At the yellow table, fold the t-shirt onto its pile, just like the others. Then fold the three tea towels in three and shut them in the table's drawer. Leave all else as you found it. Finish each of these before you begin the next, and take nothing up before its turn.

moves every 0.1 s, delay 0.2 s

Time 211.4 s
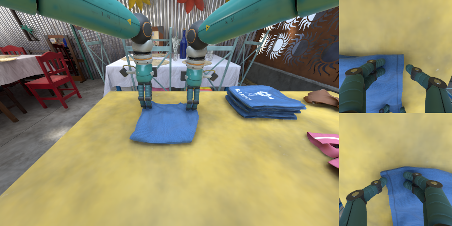C535 R521560354500600504499504400034t500473645i512524647m488525647e556479289 L477555353500600504501496600044t500531645i512470647m488470647e440479289 E500535

hold
Rm500501500 Lm500499500
Rt500504500i500496500m500495500 Lt500495500i500505500m500505500
R500503499i500495500
Rt500504500i500495500m500495500 Lt500495500i500505500m500505500
Rt500504500i500495500m500495500 Lt500495500i500505500m500505500
Rt500504500i500496500m500495500 Lt500495500i500505500m500505500
Rt500504500i500496500m500495500 Lt500495500i500505500m500505500
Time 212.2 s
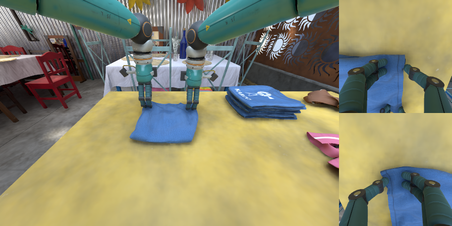C535 R521560353500600504499504400024t500478645i512519646m488519646e556479289 L477555353500600504501496600033t500525645i512476647m488475647e440479289 E500535

Rt500504500i500496500m500495500 Lt500495500i500505500m500505500
Rt500504500i500496500m500496500 Lt500495500i500505500m500505500
R501502501t500504500i500496500m500496500 Lt500495500i500505500m500505500
Rt500504500m500496500 Lt500495500i500505500m500505500
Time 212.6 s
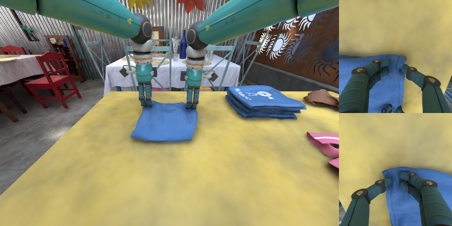C535 R521560353500600504499504400014t500483645i512515646m488514646e556479289 L477555353500600504501496600021t500519645i512482647m488481647e440479289 E500535

Rt500504500i500497500m500496500 Lt500495500i500505500m500505500
R500502500t500504500i500497500m500496500 Lt500495500i500505500m500506500
Rt500504500i500497500m500496500 Lt500495500i500505500m500506500
Rt500504500i500497501m500496500 Lt500495500i500505500m500506500
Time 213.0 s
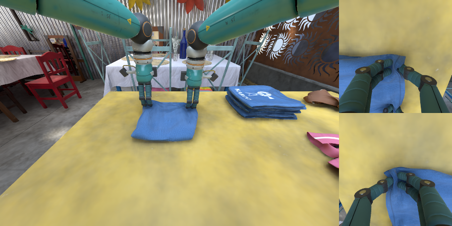C535 R521560354500600504499504400005t500488645i512511646m488510646e556479289 L477555353500600504501496600009t500513646i512488647m488486647e440479289 E500535

Rt500505500i500497501m500496500 Lt500495500i500505500m500506500
Rt500505500i500496500m500495500 Lt500495500i500506500m500506500
Rt500506500i500495500m500495500 Lt500494500i500506500m500507500
Rt500502500i500494500m500494500 Lt500494499i500507499m500508499
